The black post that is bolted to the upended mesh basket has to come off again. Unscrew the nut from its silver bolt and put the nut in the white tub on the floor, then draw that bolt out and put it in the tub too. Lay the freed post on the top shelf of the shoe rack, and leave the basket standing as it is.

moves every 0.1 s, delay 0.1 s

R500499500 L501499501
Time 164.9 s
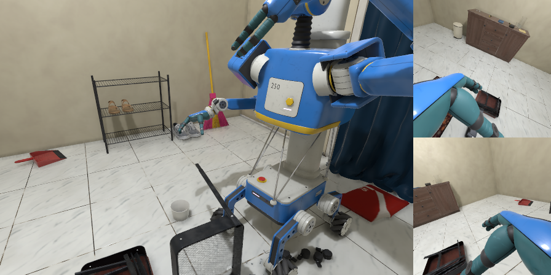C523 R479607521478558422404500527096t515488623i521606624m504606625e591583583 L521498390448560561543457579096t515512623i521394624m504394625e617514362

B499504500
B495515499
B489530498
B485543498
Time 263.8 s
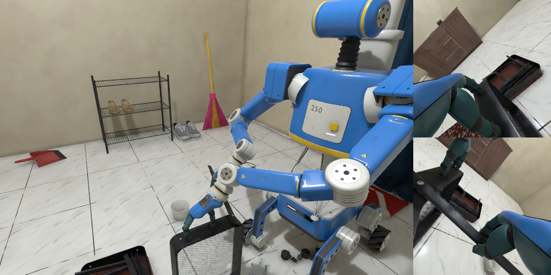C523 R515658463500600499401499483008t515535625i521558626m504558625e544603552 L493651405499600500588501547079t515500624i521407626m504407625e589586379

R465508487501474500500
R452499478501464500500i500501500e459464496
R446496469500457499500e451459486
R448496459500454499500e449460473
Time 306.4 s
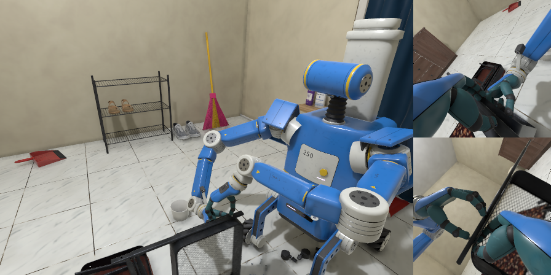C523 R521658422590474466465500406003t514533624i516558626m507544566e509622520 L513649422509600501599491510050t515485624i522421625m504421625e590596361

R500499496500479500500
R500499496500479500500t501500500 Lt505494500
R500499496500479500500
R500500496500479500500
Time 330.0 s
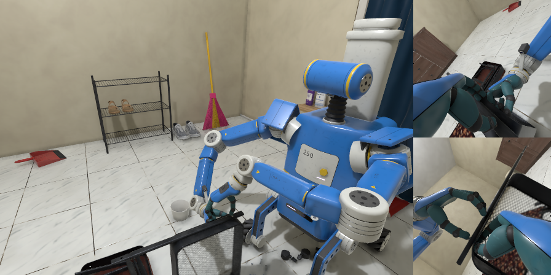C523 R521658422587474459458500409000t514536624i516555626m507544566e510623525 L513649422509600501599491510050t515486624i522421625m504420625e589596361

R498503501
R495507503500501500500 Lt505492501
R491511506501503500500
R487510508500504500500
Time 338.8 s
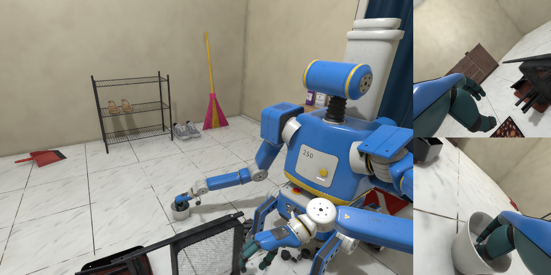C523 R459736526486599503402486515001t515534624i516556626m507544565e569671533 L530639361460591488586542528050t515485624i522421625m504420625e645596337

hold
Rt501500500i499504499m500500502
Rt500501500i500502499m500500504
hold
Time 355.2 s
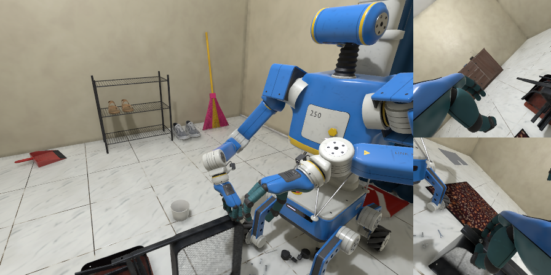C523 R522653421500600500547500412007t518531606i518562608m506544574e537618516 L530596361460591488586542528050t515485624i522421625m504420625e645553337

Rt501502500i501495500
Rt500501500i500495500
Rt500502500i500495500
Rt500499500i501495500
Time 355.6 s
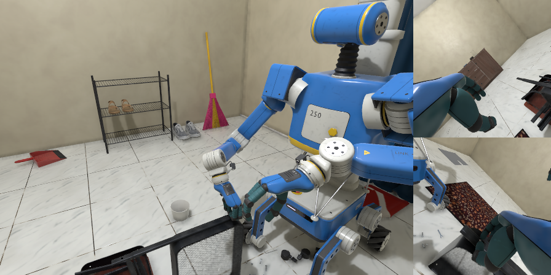C523 R522653421500600500547500412001t518534606i518557608m506544574e537618516 L530596361460591488586542528050t515485624i522421625m504420625e645553337

Rt500497500i501495500
Rt500500499i500498499
Rt500504498i500498498m500500497
hold
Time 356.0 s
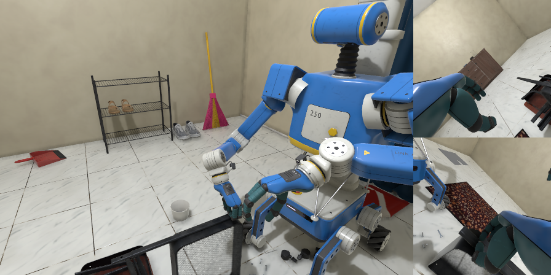C523 R522653421500600500547500412001t518533606i519553608m506544574e537618516 L530596361460591488586542528050t515485624i522421625m504420625e645553337

Rt500504499i500497499m500500497
Rm500500497
Rm500500497
Ri501496498m500500497
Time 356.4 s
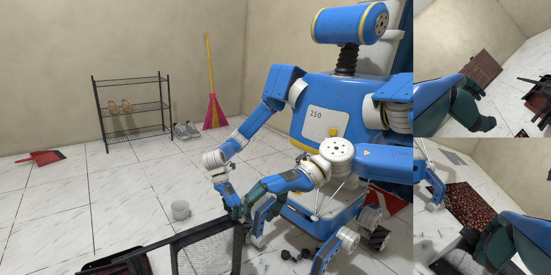C523 R522653421500600500547500412000t518534606i519554608m506544570e537618516 L530596361460591488586542528050t515485624i522421625m504420625e645553337

hold
Rm500500497
hold
hold
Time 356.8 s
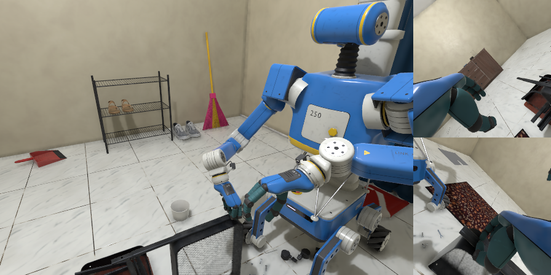C523 R522653421500600500547500412000t518534606i519554608m507544567e537618516 L530596361460591488586542528050t515485624i522421625m504420625e645553337

Rt500504498m500501498
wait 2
R501500500
R501499499
R502499498
R501498499
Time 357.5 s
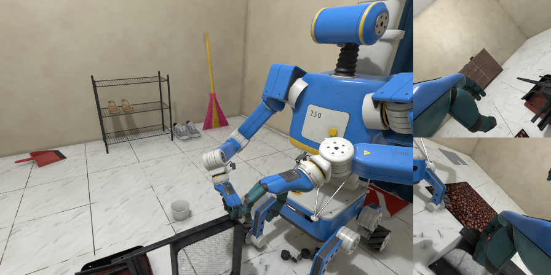C523 R522653421500600500547500412000t517535606i519554608m507545564e537618516 L530596361460591488586542528050t515485624i522421625m504420625e645553337

R501495499
R500493500
R500490500
R500489500
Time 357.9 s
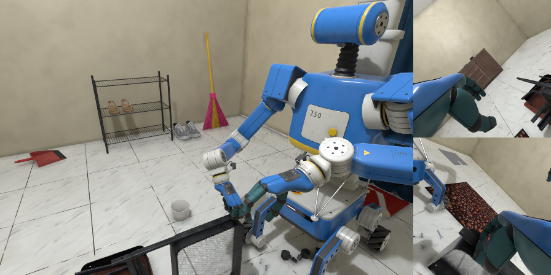C523 R522652421500600500547500412000t517535606i519554608m507545564e537618515 L530596361460591488586542528050t515485624i522421625m504420625e645553337

R501487500
R501486500
R500482501
R500480500
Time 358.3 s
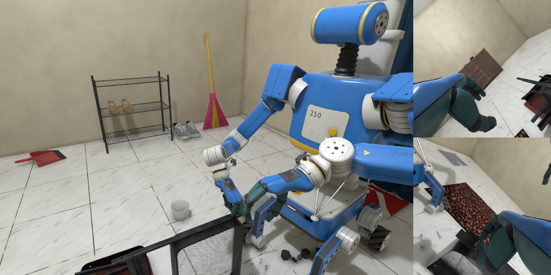C523 R522648421500600500547500412000t517535606i519554608m507545564e536617515 L530596361460591488586542528050t515485624i522421625m504420625e645553337

R500485500
hold
hold
hold
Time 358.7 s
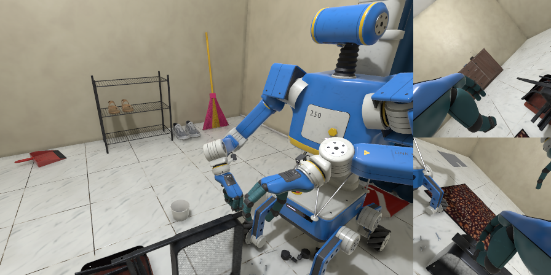C523 R522643421500600500547500412000t517535606i519554608m507545564e534616515 L530596361460591488586542528050t515485624i522421625m504420625e645553337

R500487501
R499477501500502500500
R492483503500508500500
R485499506501515499500
R479510509502519498500
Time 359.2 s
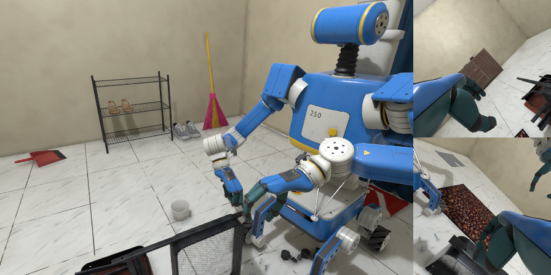C523 R521637421500600500544500410000t517535606i519554608m507545564e532614515 L530596361460591488586542528050t515485624i522421625m504420625e645553337

R478513510502520498500
R477513511502520499500
R478513512501520500500
R478512514501520500500e512507509
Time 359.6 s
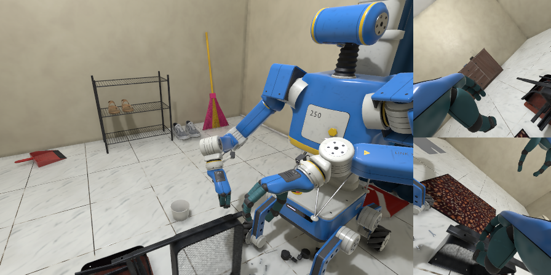C523 R513642425503600502519502402000t517535606i519554608m507545564e535616519 L530596361460591488586542528050t515485624i522421625m504420625e645553337

R478512515501520500500
R477512516501520500500
R477513517501521500500 L500499501
R477513519500521500500
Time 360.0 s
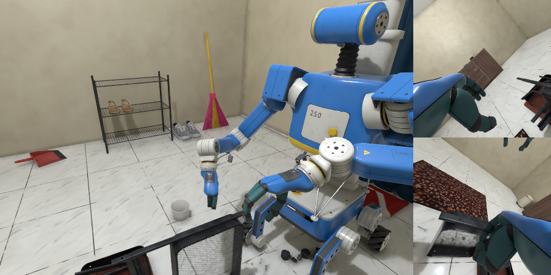C523 R504647430504600503492503400000t517535606i519554608m507545564e539618522 L530596361460591488586542528050t515485624i522421625m504420625e645553337

R477512520500520500500
R478512522500520501500
R477512523500520501500
R478513525500521501500
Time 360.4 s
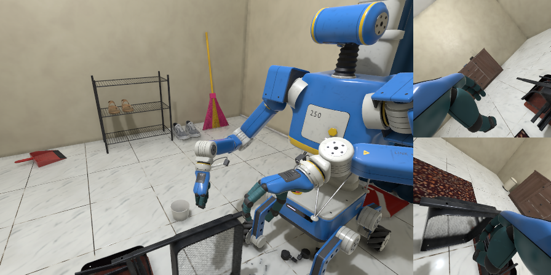C523 R495653438505600502465504406000t517535606i519554608m507545564e544620527 L530596361460591488586542528050t515485624i522421625m504420625e645553337

R477512527500520502500
R478511528500520502500
R478511530500520502500
R479511532499520503500t501504498
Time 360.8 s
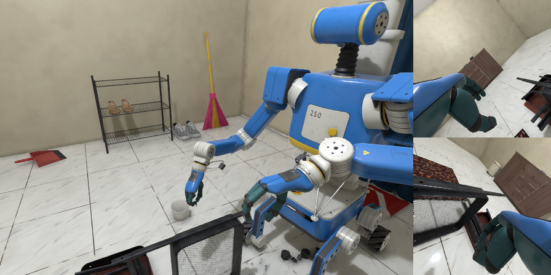C523 R486658448504600501441503419000t517535606i519554608m507545564e549622530 L530596361460591488586542528050t515485624i522421625m504420625e645553337

R480510534499520504500
R480510536499520504500
R480509537499520504500t501503499
R481509540499520504500i500497499m500499501
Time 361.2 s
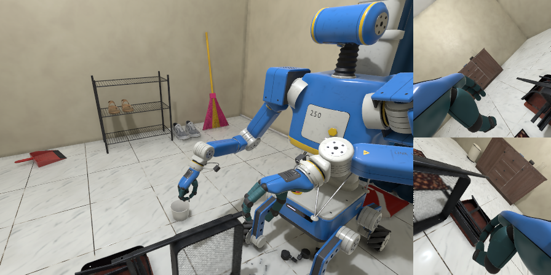C523 R478663460500600499421499438000t518535606i519554608m507545564e555624534 L530596361460591488586542528050t515485624i522421625m504420625e645553337

R482509542499520505500i500498499m500499502
R483508544500520506500
R484506546499519507500m500500502
R485505549499519507500t500502499m500500502
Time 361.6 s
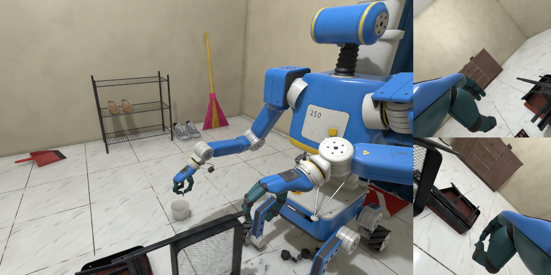C523 R470666476494600498408493461000t518535607i519554608m507544566e562625536 L530596361460591488586542528050t515485624i522421625m504420625e645553337

R486504551499519508500
R488503552499519508500
R490502554500518509500
R492500555500517509500
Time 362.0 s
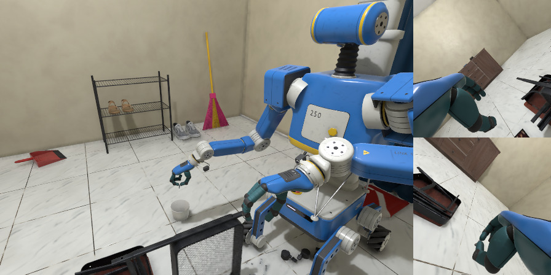C523 R464668496484599499402484486000t518535606i519554608m507544568e569627538 L530596361460591488586542528050t515485624i522421625m504420625e645553337

R493498555500516510500t501503499i501496498
R495497549500513509500m500500499
R497496541500511508500
R499496530500508506500t500504498
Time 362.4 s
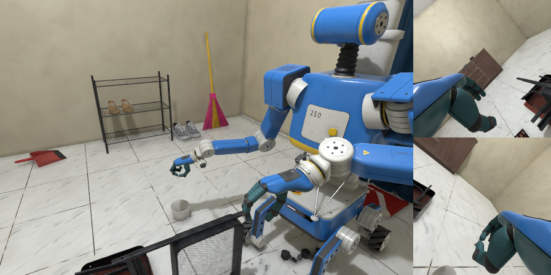C523 R460668517472596503404472507000t518534607i519554608m507544568e577628539 L530596361460591488586542528050t515485624i522421625m504420625e645553337

R500497522500505505500t500503499i500498499
R500498513m500500501
R500499505500501501500
Rt500503498
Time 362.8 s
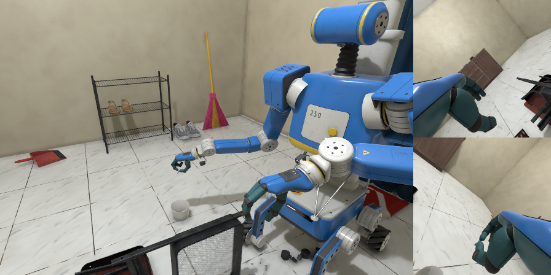C523 R460668526466594505407466514000t518534607i519554608m507544567e580628539 L530596361460591488586542528050t515485624i522421625m504420625e645553337

hold
R500498500
R500500500 L501500500
R500504500e500507498 L501504500e499506500
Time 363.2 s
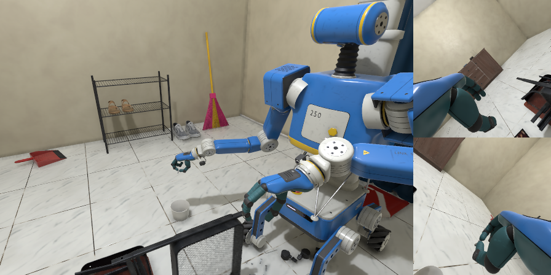C523 R460668526466594505407466514000t518535607i519554608m507544568e580628539 L530596361460591488586542528050t515485624i522421625m504420625e645553337

R501510500e500514498 L501511500e499512500
R501517500e500520499 L500518500e499519500
R500522501e500522499 L500522500e499524500
R500528501e500524498 L500527500e499528500
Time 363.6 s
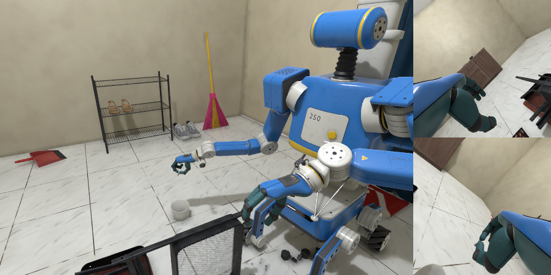C523 R460672526466594505407466514000t518535606i519554608m507544568e580632539 L530600361460591488586542528050t515485624i522421625m504420625e645557337

R500527500e500524498 L501526500e499527500
R501523500e500523499 L501524501e499524500
R500521500e500522500 L501521501e499522500
R500520500e500522500 L500520500e499522500
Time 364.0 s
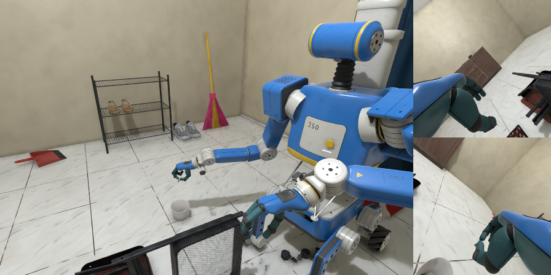C523 R460682526466594505407466514000t518535606i519554608m507544568e580642538 L530611361460591488586542528050t515485624i522421625m504420625e645567337

R500521500e500523500 L500520500e499523500
R500520500e500523500 L500520500e499523500
R501521500e500523500 L501521500e499523500
R500521500e500523500 L501521500e499523500
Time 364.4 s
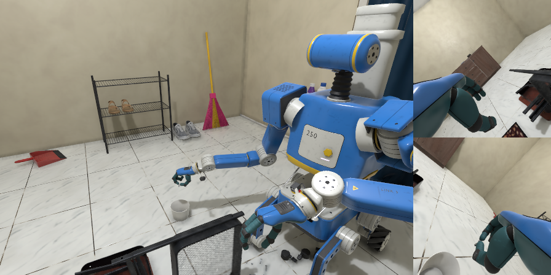C523 R460691526466594505407466514000t518535606i519554608m507544568e580651538 L530620361460591488586542528050t515485624i522421625m504420625e645576337

R500522500e500523500 L501522500e499524500
R500521500e500523500 L501521501e499523500
R500521501e500523500 L500522500e499523500
R501521501e500523500 L500521500e499522500
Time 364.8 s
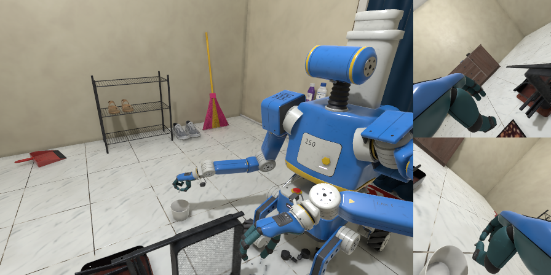C523 R460700526466594505407466514000t518535606i519554608m507544568e580659538 L530629361460591488586542528050t515485624i522421625m504420625e645585337

R501521500e500523501 L500521500e499523500
R500517500e500523502 L501516501e499520500
R500510500e499518502 L501510500e500515500
R500504500e499509501 L501504500
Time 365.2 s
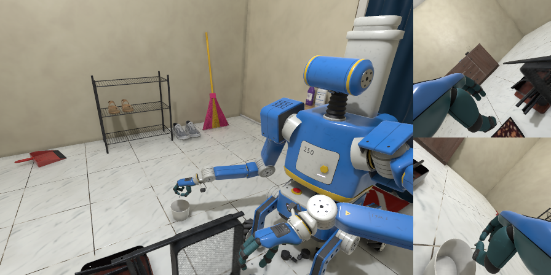C523 R460709526466594505407466514000t518535606i519554608m507544568e580668538 L530637361460591488586542528050t515485624i522421625m504420625e645593337

Re500502500
R500499500
hold
hold
R500501500500500499500
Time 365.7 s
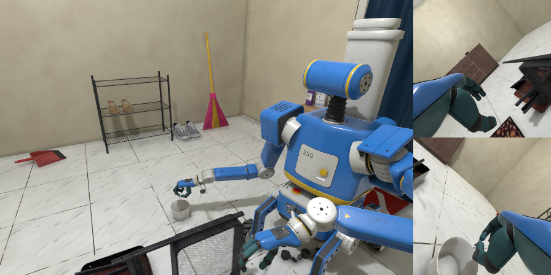C523 R460710526466594505407466514000t518535606i519554608m507544568e580671539 L530638361460591488586542528050t515485624i522421625m504420625e645595337

R500509500499500494500
R499518500499500489500
R499524500498500488500
R499526499498500490500t500502499i501497498
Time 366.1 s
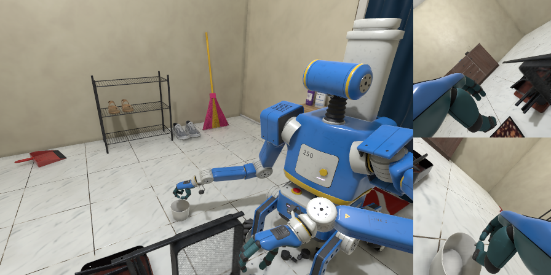C523 R460716526477597504404477515000t518535606i519554608m507544568e575670540 L530638361460591488586542528050t515485624i522421625m504420625e645595337

R499527500499500492500
R499526500499500494500
R498523500499500496500
R499520500
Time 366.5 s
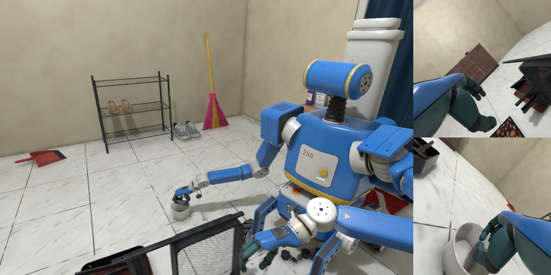C523 R460726526485599502402485515000t518534607i519554608m507544568e572670539 L530638361460591488586542528050t515485624i522421625m504420625e645595337

R499514500
R500510500
R500505500
hold
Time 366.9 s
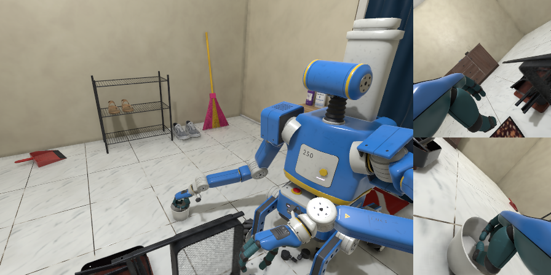C523 R459731526486599502402486515000t518534607i519554608m507544568e570670537 L530638361460591488586542528050t515485624i522421625m504420625e645595337

hold
hold
Rt500501500i500498499
Rt501500500i500499500
Rt500498500i500502500
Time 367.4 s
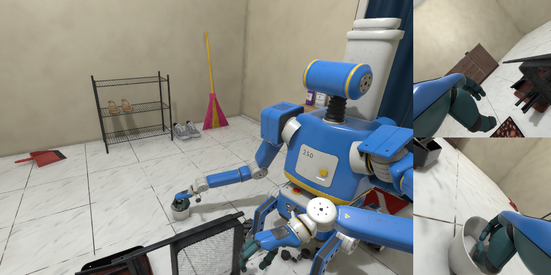C523 R459732526486599502402486515000t518534607i519554608m507544568e570670537 L530638361460591488586542528050t515485624i522421625m504420625e645595337

Rt500496500i500505500
Rt500497500i500507500m500500501
Rt499500500i499505500m500500503
Rt500502500m500500505
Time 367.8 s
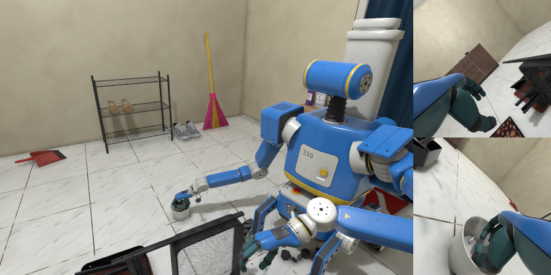C523 R459732526486599502402486515005t518531607i519559608m507544568e570670537 L530638361460591488586542528050t515485624i522421625m504420625e645595337

hold
Rm500500503
hold
Rm500500502
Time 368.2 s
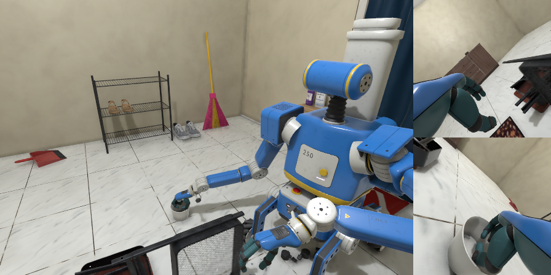C523 R459732526486599502402486515004t518533607i518560608m507544573e570670537 L530638361460591488586542528050t515485624i522421625m504420625e645595337

hold
R500495500
R501488500
R501478500
R502468500
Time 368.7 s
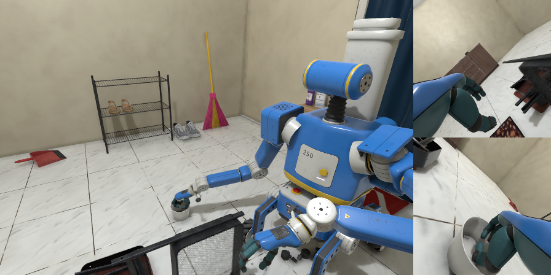C523 R459730526486599502402486515004t518533607i518560608m507544574e570670537 L530638361460591488586542528050t515485624i522421625m504420625e645595337

R502460500
R503453499
R503459500
R502476500
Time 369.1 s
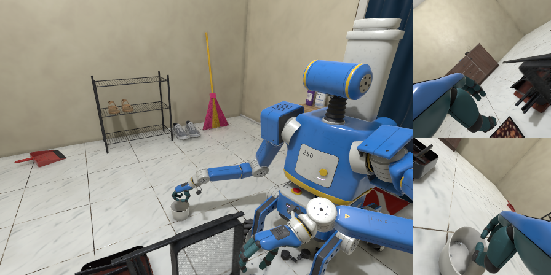C523 R460716526486599502402486515004t518533607i518560608m507544574e572669541 L530638361460591488586542528050t515485624i522421625m504420625e645595337

hold
hold
hold
R500498499 L500498500
R500495499e499495502 L500495500e499496500
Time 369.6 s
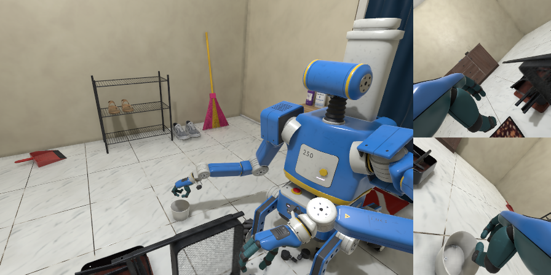C523 R461711526486599502402486515004t518533607i518560608m507544574e572668542 L530638361460591488586542528050t515485624i522421625m504420625e645595337

R500490500e499490502 L500490500e499491500
R500483500e499483502 L501483500e499484500
R501477500e500479500 L501477500e499479500
R500471500e500476501 L501471500e499475500
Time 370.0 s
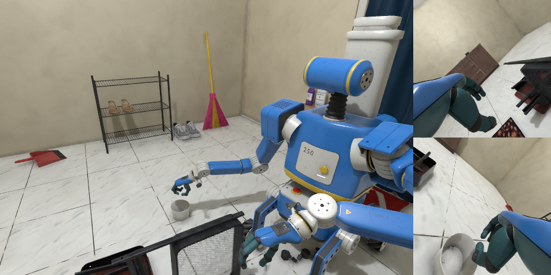C523 R461706526486599502402486515004t518533607i518560608m507544574e572665543 L530634361460591488586542528050t515485624i522421625m504420625e645592337

R500470500e499476501 L500470500e499475500
R500473500e499477501 L500473500e499476500
R501475500e500477500 L501475500e499477500
R501477501e500477500 L501476500e499477500
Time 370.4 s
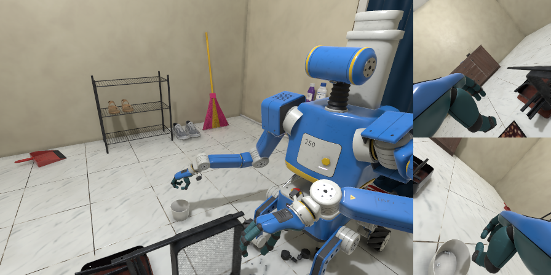C523 R461696526486599502402486515004t518533607i518560608m507544574e572656543 L530624361460591488586542528050t515485624i522421625m504420625e645582337

R500476500e500477500 L501475500e499477500
R500476500e499477500 L500476500e499477500
R500475500e499477499 L500476500e499477500
R500475500e500477499 L501476501e499477500
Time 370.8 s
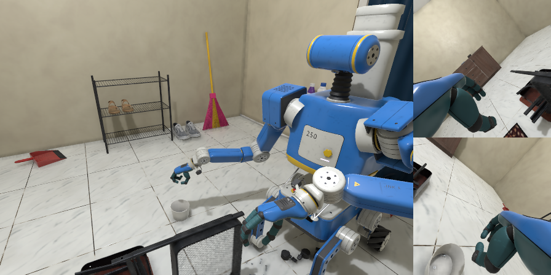C523 R461687526486599502402486515004t518533607i518560608m507544574e572647543 L530615361460591488586542528050t515485624i522421625m504420625e645573337

R500476500e500477499 L501475501e499477500
R500476500e500477500 L501476500e499478500
R501476500e500477500 L500476500e499478500
R501476500e500477500 L501476500e499478500
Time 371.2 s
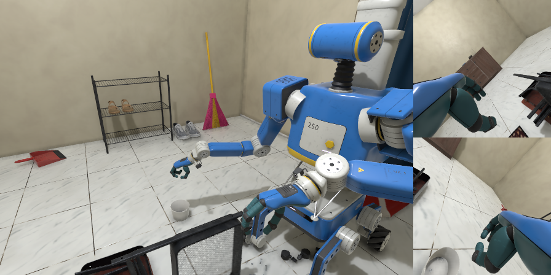C523 R461678526486599502402486515004t518533607i518560608m507544574e572638543 L530606361460591488586542528050t515485624i522421625m504420625e645564337

R501476500e500477500 L501476500e499477500
R500478500e500477499 L501478500e499479500
R500483500e500479498 L500483500e498482500
R500490500e500486498 L500490500
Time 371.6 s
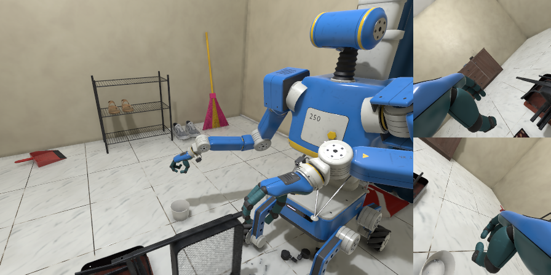C523 R461669526486599502402486515004t518533607i518560608m507544574e572629543 L530597361460591488586542528050t515485624i522421625m504420625e645555337

hold
hold
hold
hold
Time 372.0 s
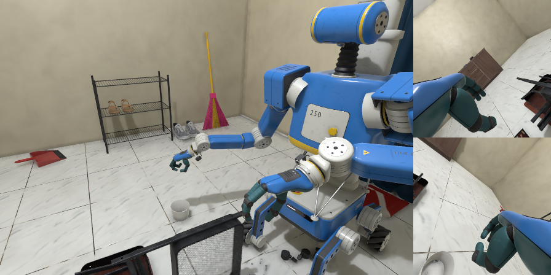C523 R461668526486599502402486515004t518533607i518560608m507544574e572625543 L529596361460591488586542528050t515485624i522421625m504420625e645553337

hold
R498502481500494497500t499493500i499507500
R496506460499488495500t499491500i498511500
R495507447498484493500t499490501
R497507446498484493500
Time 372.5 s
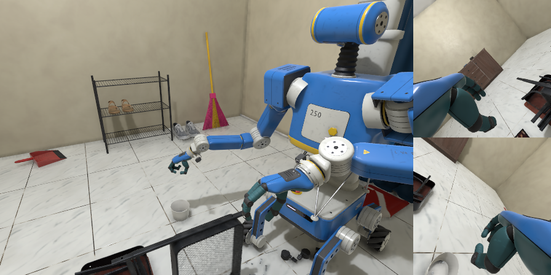C523 R460670519489599501401489508011t517528607i517566608m507544574e569625542 L530596361460591488586542528050t515485624i522421625m504420625e645553337

R498504447498483493500t500497500
R499503446498482494500t500499499
R500500446498481494500
R501499447498481495500
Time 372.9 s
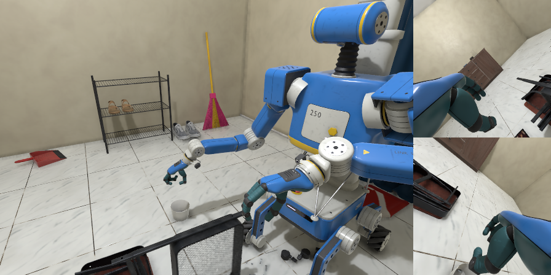C523 R459672498499600497401499485020t517522607i517571608m507544575e560624537 L529596361460591488586542528050t515485624i522421625m504420625e645553337

R502497448498481495500
R504496449498481496500
R505494451498481496500
R506492453499481497500
